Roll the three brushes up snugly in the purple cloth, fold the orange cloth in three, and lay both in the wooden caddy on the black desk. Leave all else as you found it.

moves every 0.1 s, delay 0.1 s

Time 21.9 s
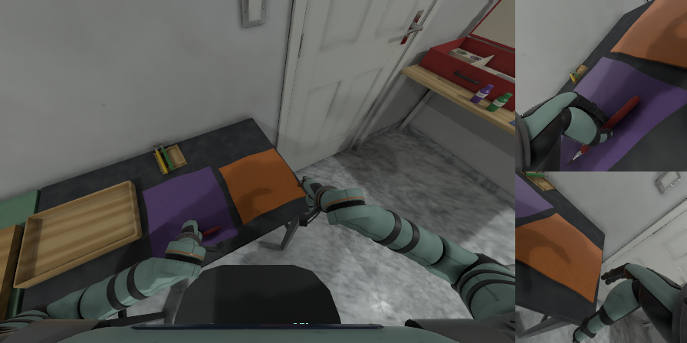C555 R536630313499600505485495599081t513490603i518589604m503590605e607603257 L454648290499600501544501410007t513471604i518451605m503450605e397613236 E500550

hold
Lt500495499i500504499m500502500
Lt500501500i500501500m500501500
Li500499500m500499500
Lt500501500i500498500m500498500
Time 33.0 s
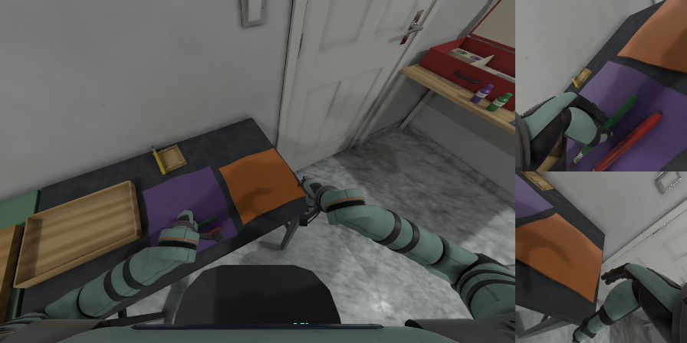C555 R536630313499600505485495599081t513490603i518589604m503590605e607603258 L450645296499600502544503410007t513471604i517451605m503451605e398613236 E500550

L500503500
hold
hold
hold
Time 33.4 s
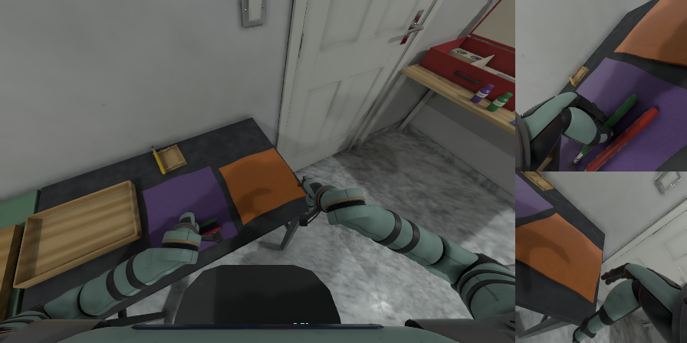C555 R536630313499600505485495599081t513490603i518589604m503590605e607603257 L450648296499600502544502410007t513471604i517451605m503451605e397612236 E500550

hold
hold
L499499499
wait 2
Lt500491497i500506498m500503499
Lt500496499i500503499m500501499
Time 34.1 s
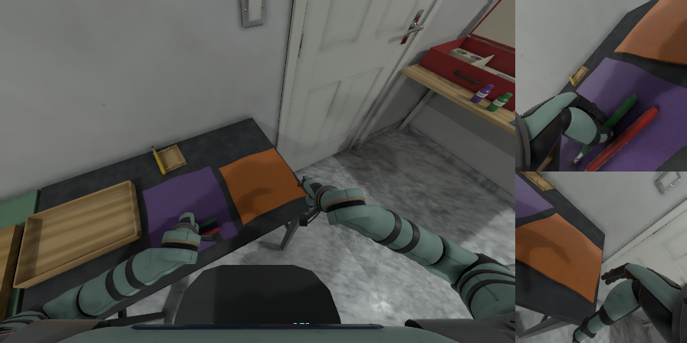C555 R536630313499600505485495599081t513490603i518589604m503590605e607603257 L450648296499600502544502410007t513471604i517451605m503451605e396612236 E500550

Lt500501500i500499500m500499500
Lm500499500
Lt500502500i500498500m500498500
Lt500502500i500498500m500498500
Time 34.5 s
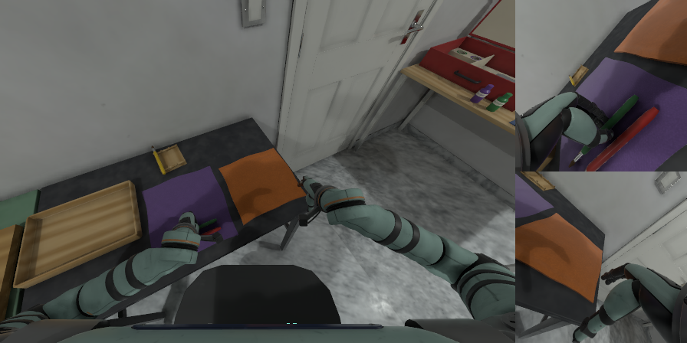C555 R536630313499600505485495599081t513490603i518589604m503590605e607603257 L450648296499600502544502410010t512473604i517450606m503450605e396612236 E500550

Lt500504500i500495500m500495500
Lt500505500i500494500m500494500
hold
Lm500498500
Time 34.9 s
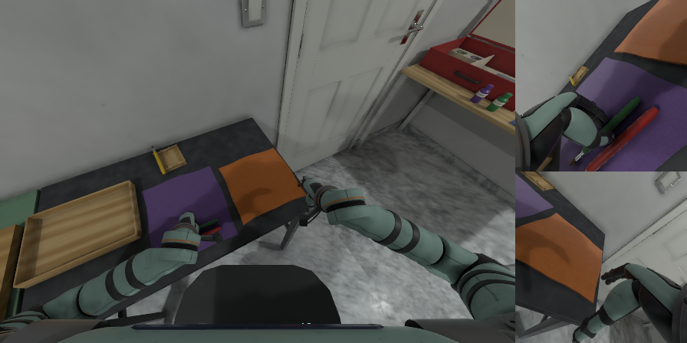C555 R536630313499600505485495599081t513490603i518589604m503590605e607603257 L450648296499600502544502410018t512476604i517446606m503445605e396612236 E500550

L500498499
L500492499t501500500
L500484499
L497475503
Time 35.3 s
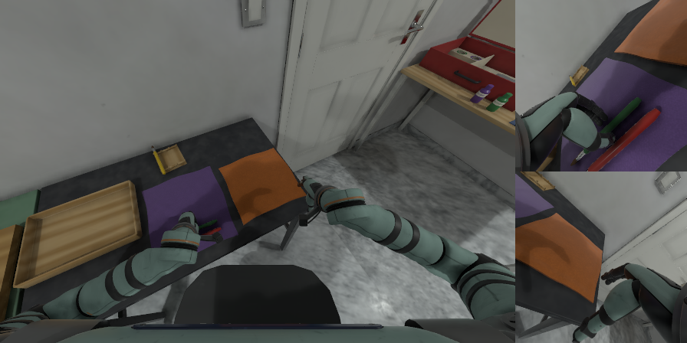C555 R536630313499600505485495599081t513490603i518589604m503590605e607603257 L450647296499600502544502410023t512478604i517443606m503443605e397612236 E500550

L494469508e505503505
L491476513501506500500
L489489516502513500500
L485497520502517499500
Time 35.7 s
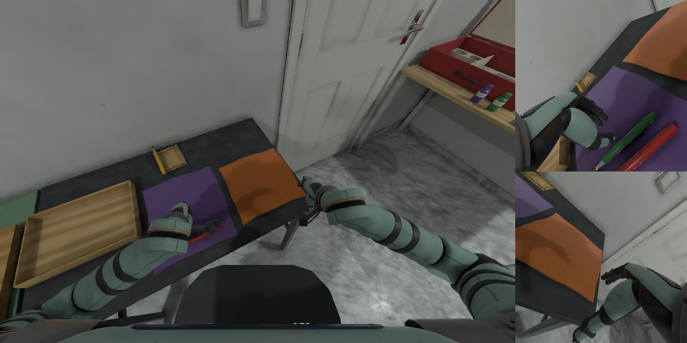C555 R536630313499600505485495599081t513490603i518589604m503590605e607603258 L448636300499600502540503409022t513478604i517443606m503443605e396612239 E500550

L481499524502518499500
L480498527503518499500
L480498528503518499500
L480498529503518499500
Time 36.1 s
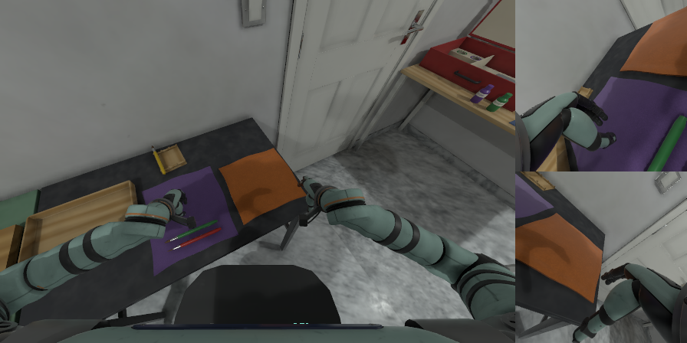C555 R537630313499600505485495599081t513490603i518589604m503590605e607603257 L441636310501600506515505401022t513478604i517443606m503443605e380594246 E500550

L479499529503518498500
L479499528503519498500
L480499528503519499500
L480499528503518499500
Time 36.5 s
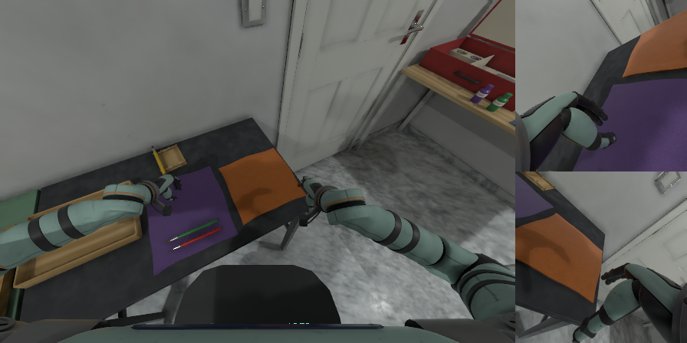C555 R536630313499600505485495599081t513490603i518589604m503590605e607603257 L432636323504600508487509401022t513478604i517443606m503443605e371578249 E500550

L479499528503518499500
L480499528503518499500
L481499528502518498500
L482498525502515499500
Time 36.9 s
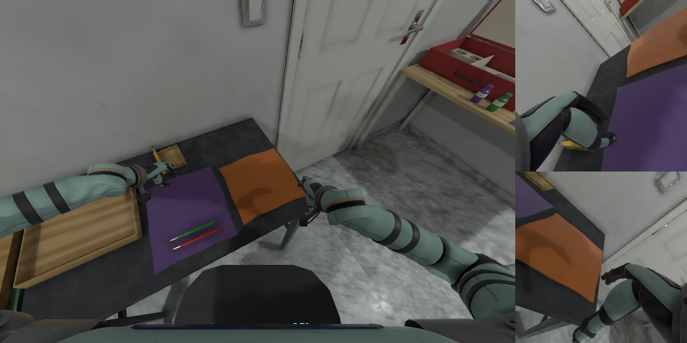C555 R537630313499600505485495599081t513490603i518589604m503590605e607603257 L423636336508599510460513409022t513478604i517443606m503443605e370567256 E500550

L483497521503511500500
L485497518503511500500
L486498520502513500500
L484499524502515500500
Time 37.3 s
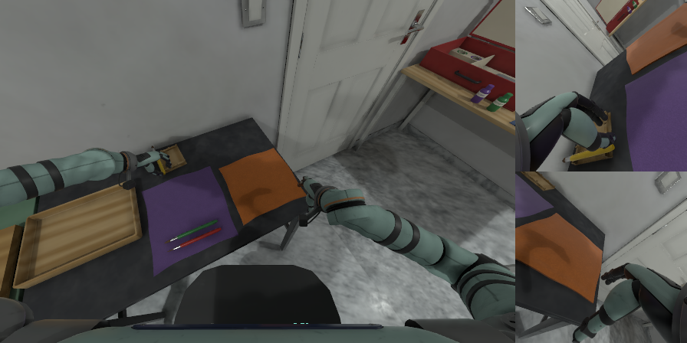C555 R536630313499600505485495599081t513490603i518589604m503590605e607603257 L416636346511599512443516419022t513478604i517443606m503443605e372560265 E500550

L481498527503517499500
L480498528503518499500
L484499524503515500500
L490499516502510500500
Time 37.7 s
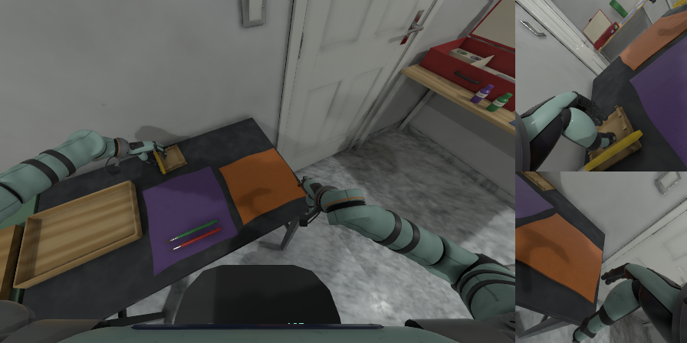C555 R537630313499600505485495599081t513490603i518589604m503590605e607603257 L408636358516598511425520437022t513478604i517443606m503443605e380574272 E500550

L495498507501506500500
hold
L500498499
hold
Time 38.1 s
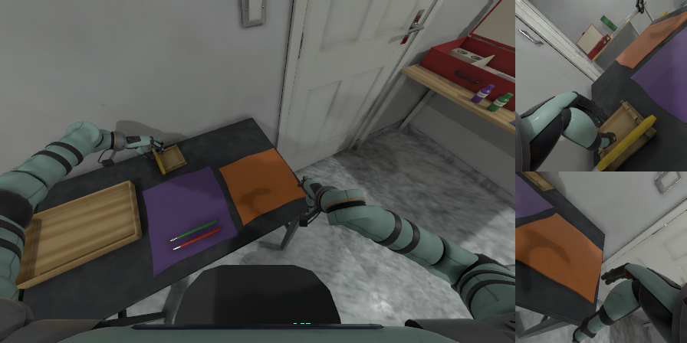C555 R536630313499600505485495599081t513490603i518589604m503590605e607603257 L405636363518598512419522446022t513478604i517443606m503443605e386576278 E500550

hold
hold
hold
L501497499
hold
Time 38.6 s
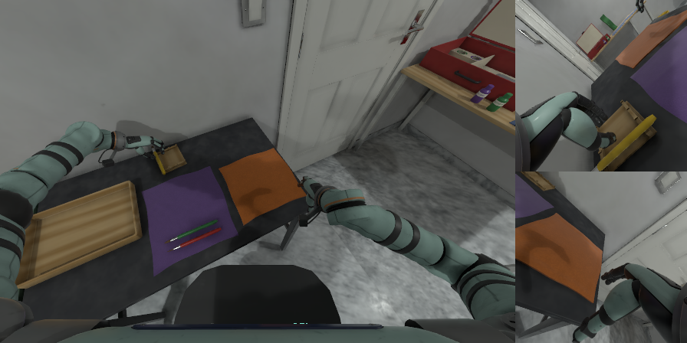C555 R537630313499600505485495599081t513490603i518589604m503590605e607603257 L405636363518598512419521446022t513478604i517443606m503443605e386576279 E500550

L501498499
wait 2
L498503499
L495509498500501500500e510511505
L495514498
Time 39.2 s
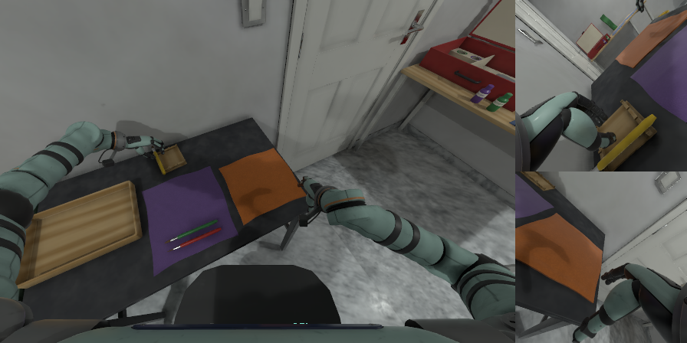C555 R537630313499600505485495599081t513490603i518589604m503590605e607603257 L404637363518598511419521445022t513478604i517443606m503443605e386577279 E500550

L496516498500501501500
L498513499
L500509499
L501505499
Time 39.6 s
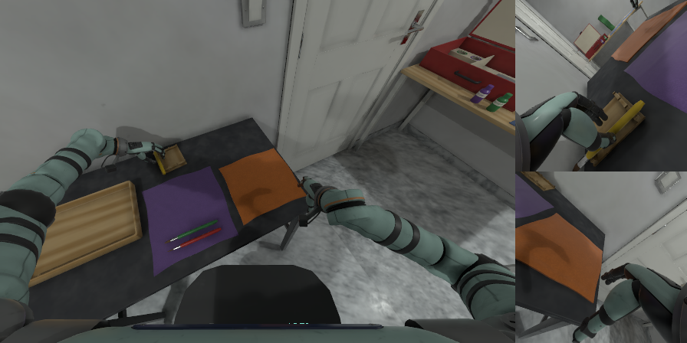C555 R537630313499600505485495599081t513490603i518589604m503590605e607603257 L402644363518598511418521447022t513478604i517443606m503443605e391581282 E500550

L501502499
L501500499
hold
hold
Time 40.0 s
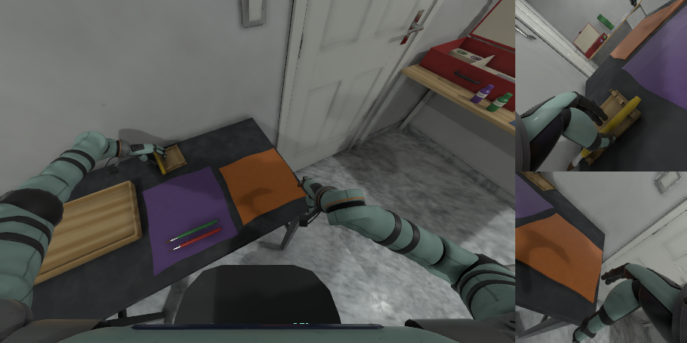C555 R536630313499600505485495599081t513490603i518589604m503590605e607603257 L403646363517598511418521447022t513478604i517443606m503443605e393582283 E500550

Lt500498500i500504500m500503500
Lt500495500i500506500m500505500
Li500506500m500505500
Lt500496500i500507500m500506500
Lt500496500i500506500m500506500
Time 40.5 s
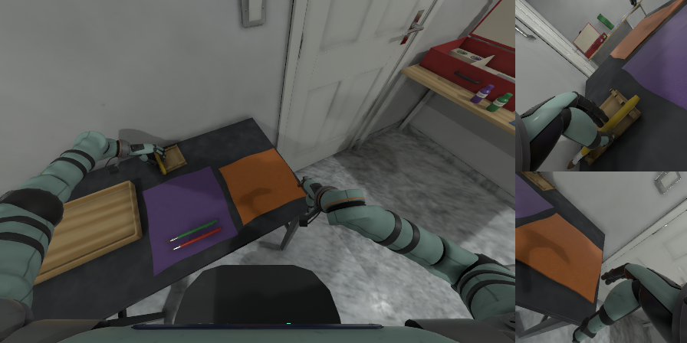C555 R537630313499600505485495599081t513490603i518589604m503590605e607603257 L402646363517598511418521447014t513475604i517448606m503447606e393582283 E500550

Lt500496500i500507499m500506499
Lt500501500i500502499m500504500
Lt500496498i500504498m500501499
Lt501490497i500506498m500501499
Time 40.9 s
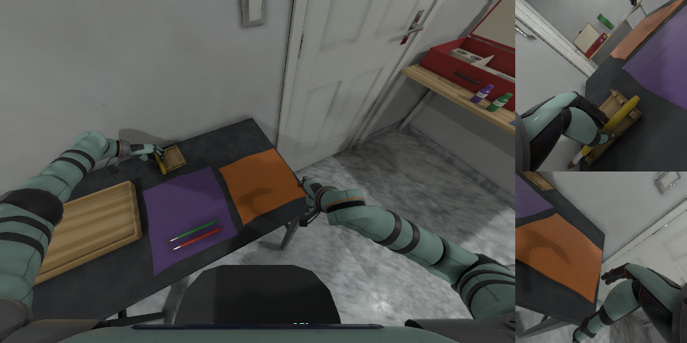C555 R536630313499600505485495599081t513490603i518589604m503590605e607603257 L402646363517598511418521447009t513474605i518453606m503452606e393582283 E500550

Lt501487496i500507497m500502498
hold
L501497499i499508497m500504498
L501491499
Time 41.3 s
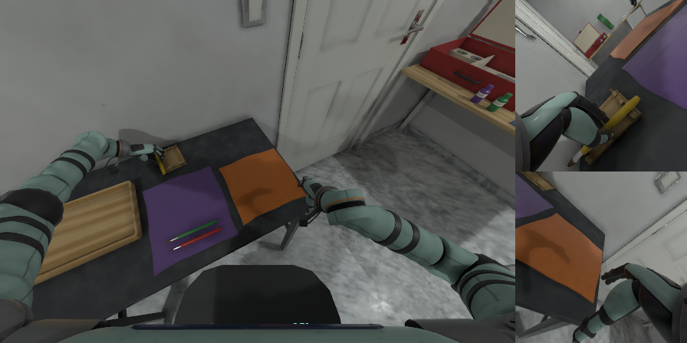C555 R537630313499600505485495599081t513490603i518589604m503590605e607603257 L402646363517598511418521447007t513473604i518453605m503452605e393582283 E500550

L501483498e492499493
L505476493500499500500e482496483
L508474487500496500500e474491475
L511482483499490500500
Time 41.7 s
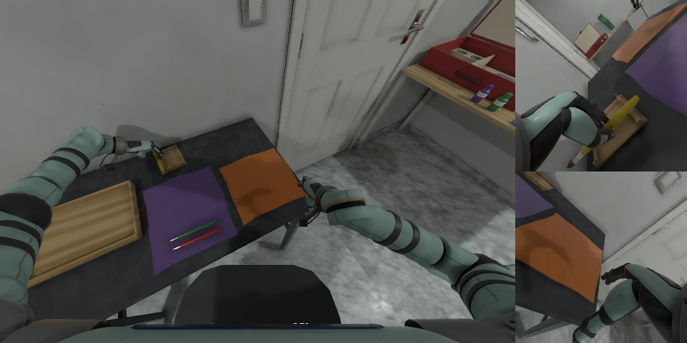C556 R536630313499600505485495599081t513490603i518589604m503590605e607603257 L403640362517598511418520446007t513473604i518453605m503452605e388581278 E500550

L514492481498485500500
L517497478497483500500
L520498475498483500500
L521499473498483500500
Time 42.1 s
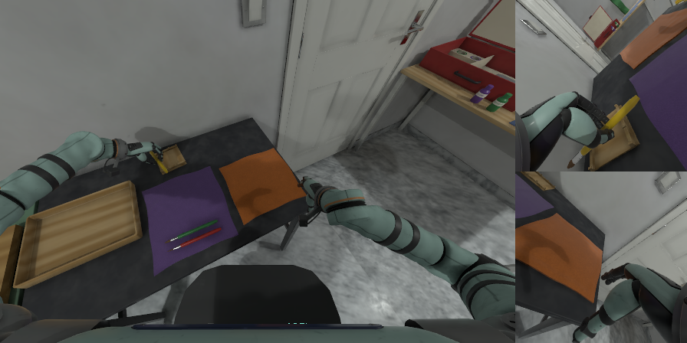C555 R537630313499600505485495599081t513490603i518589604m503590605e607603257 L409636354513598511431517430007t513473604i518453605m503452605e377575266 E500550

L520499472497482500500
L521499473497483499500e492485490
L522499473498484499500e496509482
L521499474498483500500
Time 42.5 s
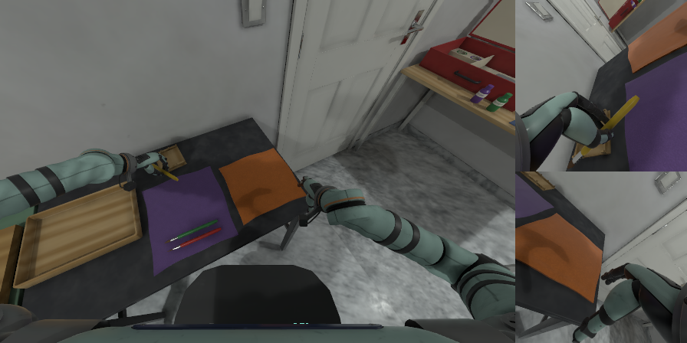C555 R536630313499600505485495599081t513490603i518589604m503590605e607603257 L417636342510599511452514414007t513473604i518453605m503452605e371565259 E500550

L519498475498482501500
L519499474498482501500
L520499474498482501500
L520499475497481501500
